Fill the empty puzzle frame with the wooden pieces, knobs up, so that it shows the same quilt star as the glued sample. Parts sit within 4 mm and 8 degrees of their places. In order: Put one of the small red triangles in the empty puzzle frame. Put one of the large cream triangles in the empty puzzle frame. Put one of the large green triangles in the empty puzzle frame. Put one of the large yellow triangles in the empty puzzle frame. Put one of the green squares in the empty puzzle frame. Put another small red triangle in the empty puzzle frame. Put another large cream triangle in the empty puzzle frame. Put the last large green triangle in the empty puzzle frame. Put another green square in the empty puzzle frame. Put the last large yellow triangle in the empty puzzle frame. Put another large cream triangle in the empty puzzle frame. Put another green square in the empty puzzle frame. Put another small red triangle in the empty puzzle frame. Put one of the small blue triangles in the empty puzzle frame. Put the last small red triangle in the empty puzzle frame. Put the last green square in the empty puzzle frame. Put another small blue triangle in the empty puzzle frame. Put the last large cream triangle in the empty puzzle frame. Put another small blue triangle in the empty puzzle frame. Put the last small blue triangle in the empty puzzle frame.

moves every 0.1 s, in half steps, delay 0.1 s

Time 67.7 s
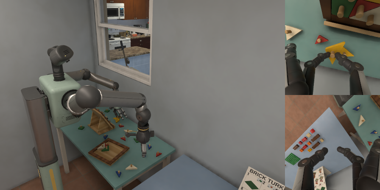C524 R500687476500600500489500599024t500479645i523603629m500520647r477603629e443587436 L443751686506600495425508566009t500515645i523405635m500488646r477405635e375643678

L529498374498526498500
L519498370498530498500e541500479
L503498371500534500500
L491498370500538500500
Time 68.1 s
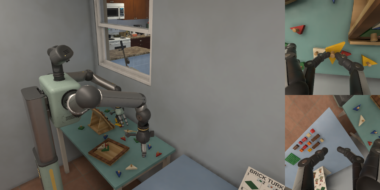C524 R500687476500600500489500599024t500479645i523603629m500520647r477603629e443587436 L450751654505600493442508581009t500515645i523405635m500488646r477405635e382644674

L479500371498542500500
L473500370498546500500
L471502374500546500500e546506467
L471504374500548500500e553506458
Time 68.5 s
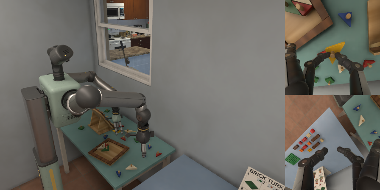C524 R500687476500600500489500599024t500479645i523603629m500520647r477603629e443587436 L446751625502600492472508596009t500515645i523405635m500488646r477405635e390645669

L473506372498550500500e559512448
L477506371498550500500e562516438
L482504385498544500500e560512434
L487504405500536500500
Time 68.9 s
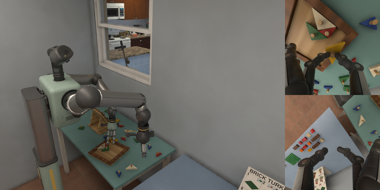C524 R500687476500600500489500599024t500479645i523603629m500520647r477603629e443587436 L441753596499600492509508599009t500515645i523405635m500488646r477405635e402647658

L492504438500524500500
L496502468498512500500
L497500488
L498498498
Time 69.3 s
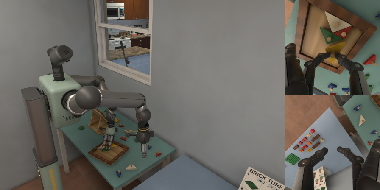C524 R500687476500600500489500599024t500479645i523603629m500520647r477603629e443587436 L440754585497600492524508597009t500515645i523405635m500488646r477405635e410649648

L498498500500500498500
L498498500
hold
hold
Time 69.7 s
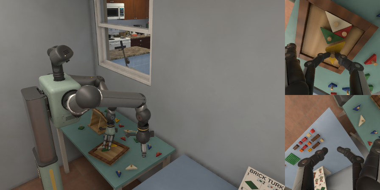C524 R500687476500600500489500599024t500479645i523603629m500520647r477603629e443587436 L440754584498600492525508597009t500515645i523405635m500488646r477405635e410649648

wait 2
L496498502
hold
L498500502
L498500502
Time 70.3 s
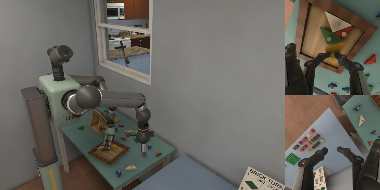C524 R500687476500600500489500599024t500479645i523603629m500520647r477603629e443587436 L439754585498600492525508597009t500515645i523405635m500488646r477405635e410649649

hold
hold
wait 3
L498510500504500500500
L498520500508502497500
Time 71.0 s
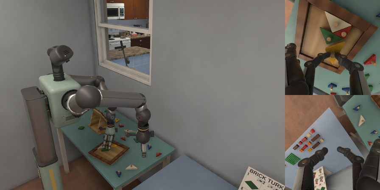C524 R500687476500600500489500599024t500479645i523603629m500520647r477603629e443587436 L440754585498600492525508597009t500515645i523405635m500488646r477405635e410649649

L498522500
L498520500502500498500
L498514500
L498508502
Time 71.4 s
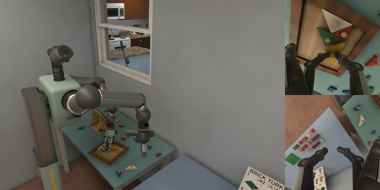C524 R500687476500600500489500599024t500479645i523603629m500520647r477603629e443587436 L440759585499600496525505597009t500515645i523405635m500488646r477405635e411652646

L496504500
L496506500
L496508500
L496508500
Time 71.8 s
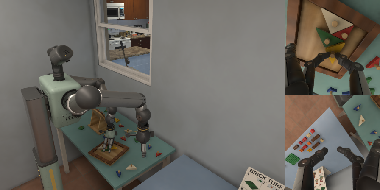C524 R500687476500600500489500599024t500479645i523603629m500520647r477603629e443587436 L440761585499600496525504597009t500515645i523405635m500488646r477405635e411653646

L496508498
L496506498
hold
L498500500
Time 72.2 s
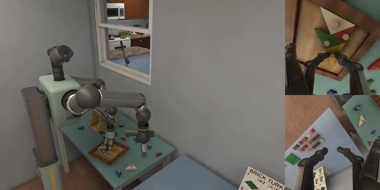C524 R500687476500600500489500599024t500479645i523603629m500520647r477603629e443587436 L439763585499600496525504597009t500515645i523405635m500488646r477405635e410654645

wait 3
L498500502t500498500m500502500
Lt500501500m500501500
L496500500m500499500
hold
Lt500502500m500499500
L498498500t500502500m500498500
L498486502t500507500m500495500r500499500
L502472504t500508500i500496497m500494500r500496497
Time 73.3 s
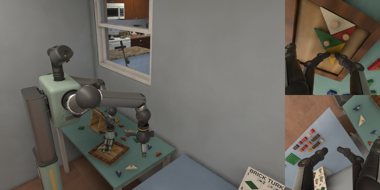C524 R500687476500600500489500599024t500479645i523603629m500520647r477603629e443587436 L439763585499600496525504597012t500516645i523405635m500486647r477405635e410654645

L515458517500496498500t500505500i500494495r500495496
L530452534498490494500t500502500i500494495r500496496
L552468557497484490500i500496496r500497498e484470533
L571488575497480488500i500497498r500495496e480482531
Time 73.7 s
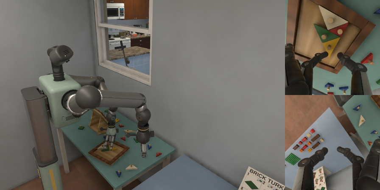C524 R500687476500600500489500599024t500479645i523603629m500520647r477603629e443587436 L443755589502600495522504597024t500522645i523401632m500481647r477403634e409649649

L584498586497478486500e478492530
L586500588497476484500r500497497e480500523
L586498588497476484500e487500515
L588498590499476484500r500498498e491502509
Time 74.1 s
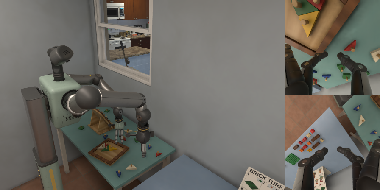C524 R500687476500600500489500599024t500479645i523603629m500520647r477603629e443587436 L461754606512599494506505600024t500522645i523397629m500480647r477399631e405647656

L588500590501476484500r500496497e500506498
L588500588501474484500e503508492
L588498588501476482500r500498498e511512485
L584500584501478484500
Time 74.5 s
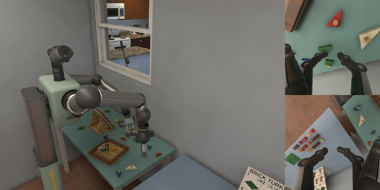C524 R500687476500600500489500599024t500479645i523603629m500520647r477603629e443587436 L479754624523597496490506599024t500522645i523398629m500480647r477399630e404648656

L578510579503478486500
L560520562503482488500
L539522539501488490500
L517522519502494494500
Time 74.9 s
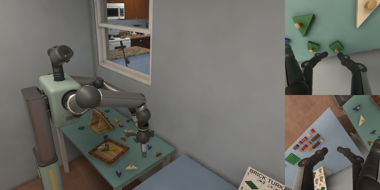C524 R500687476500600500489500599024t500479645i523603629m500520647r477603629e443587436 L499756644534594502473507596024t500522645i523398629m500480647r477398629e408653649

L504512506
hold
hold
hold
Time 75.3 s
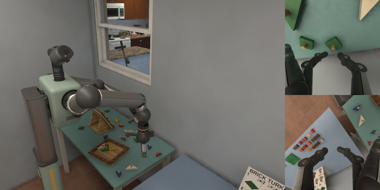C524 R500687476500600500489500599024t500479645i523603629m500520647r477603629e443587436 L502759646536593504470508595024t500522645i523398629m500480647r477398629e410656645

hold
hold
hold
L496498498
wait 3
